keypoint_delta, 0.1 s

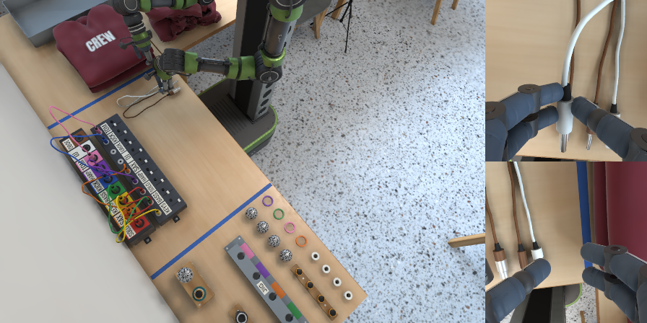R -302 1120 862, -7 100 1, -62 -5 79, 26, tips 0 -22 145, 12 21 147, -12 21 147. L -229 1175 762, -13 99 -11, -63 0 78, 7, tips 0 12 144, 12 -11 146, -12 -13 147. Base. Camera 2020, 9 93 35, 100 -9 0

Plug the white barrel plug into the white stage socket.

R524547478520499520525500512t500500500i500500500m500501500 L523486467491497480483496490t500481491i500514494m500517492 B500500500
